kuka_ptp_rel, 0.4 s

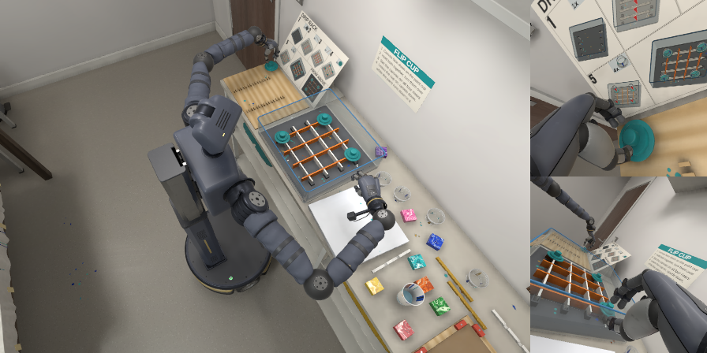R joints 56 80 -51 97 149 -57 -71, 501 -296 173, 22 53 -82, 30 76 58, 18, tips 15 30 125, 24 63 125, 7 63 126, -10 40 66, -21 39 59. L joints 91 65 -92 56 88 -53 5, 635 593 74, -1 0 -100, -97 -22 1, 37, tips 15 -21 125, 24 -72 125, 7 -73 125, -10 -40 66, -22 -39 60. Torso joints 632. Base. Camera -105 -642 1274, 24 43 -87, 87 -50 0

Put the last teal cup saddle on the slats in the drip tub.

R: PTP_REL {A1 -0.03, A2 0.04, A3 0.01, A4 0.01, A5 0.05, A6 -0.01, A7 -0.05}
L: PTP_REL {A1 -2.54, A2 -0.10, A3 0.09, A4 0.11, A5 0.08, A6 2.43, A7 0.43}
L: GRIP(34.9)
L: SET_thumb({thumb_x -0.1, thumb_y -2.5, thumb_z 0.0})
L: SET_index({index_x 0.0, index_y 1.5, index_z 0.0})
L: SET_middle({middle_x 0.1, middle_y 1.6, middle_z 0.0})
